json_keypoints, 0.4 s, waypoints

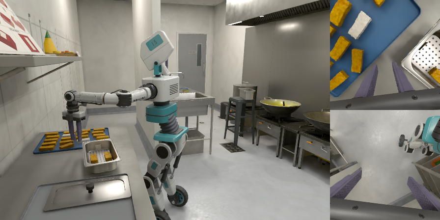R 233 -452 423, 0 0 -100, 0 100 0, 128. L 291 658 84, 0 -1 -100, -100 -8 0, 41. Base. Camera -719 1567 555, 41 -88 -23, -91 -42 -1
{"right": {"points": [233.4, -451.4, 543.4, 233.4, -525.5, 423.5, 233.4, -377.5, 423.3]}, "left": {"points": [291.4, 658.4, 204.4, 261.2, 655.2, 84.4, 321.7, 660.2, 84.4]}, "base": [0.0, 0.0, 0.000]}

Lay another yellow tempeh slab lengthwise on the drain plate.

{"right": {"points": [233.2, -451.6, 543.2, 233.2, -525.6, 423.2, 233.2, -377.6, 423.2]}, "left": {"points": [389.3, 650.6, 201.2, 360.1, 656.5, 81.0, 419.4, 643.9, 81.3]}, "base": [0.1, 0.0, 0.000]}
